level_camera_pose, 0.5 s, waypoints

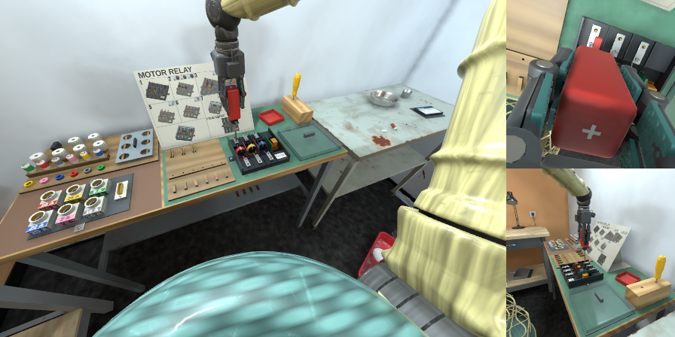R -70 274 555, 0 100 0, 92 0 39, 42. Camera 482, 0 74 67, 100 0 0
R483568389500600500592500539042

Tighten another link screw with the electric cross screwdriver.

R483569389500600500592500539032
